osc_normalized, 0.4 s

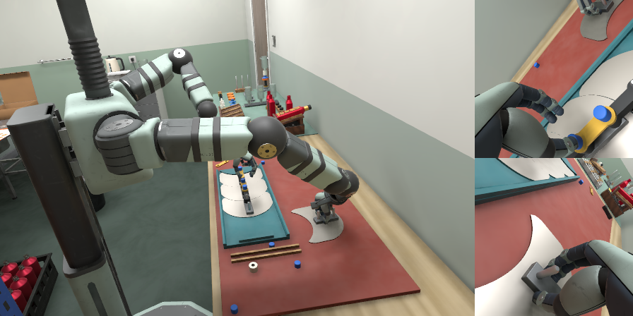R 576 -258 826, -1 0 -100, 28 96 0, 19, tips 12 24 104, 19 55 105, 5 55 105, -8 34 52. L 458 26 895, -1 -2 -100, -94 35 0, 29, tips 13 -19 104, 19 -60 105, 5 -60 105, -9 -34 54. Base. Camera 40 -874 1434, 36 83 -43, 89 -44 -10

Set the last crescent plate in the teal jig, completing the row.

[-0.019, 0.012, 0.138, 0.003, 0.003, -0.056, 0.90, -0.007, -0.034, 0.019, 0.005, 0.022, 0.008, 0.002, 0.022, 0.012, 0.000, 0.000, -0.016, 0.083, 0.096, 0.004, 0.011, -0.009, -0.001, 0.26, 0.000, 0.000, 0.000, 0.000, 0.000, 0.000, 0.000, 0.000, 0.000, 0.000, 0.000, 0.000, 0.000, 0.000, 0.000]
